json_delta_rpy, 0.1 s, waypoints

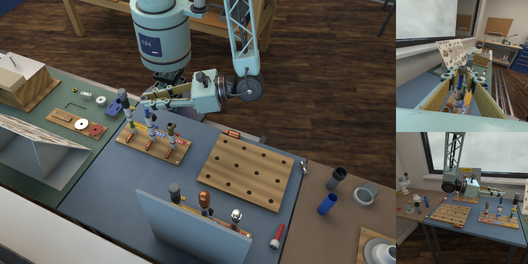R 622 321 245, 35 -90 -26, -93 -36 -1, 24. Base. Camera 1170 773 977, -54 -27 -80, -42 91 -2

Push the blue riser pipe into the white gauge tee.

{"arm": {"position": {"x": -0.1, "y": -0.3, "z": -17.4}, "rotation": {"roll": 0.4, "pitch": 0.4, "yaw": 0.2}, "grip": 0.00}, "base": {"forward": 0.1, "left": 0.1, "turn_left": 0.0}}
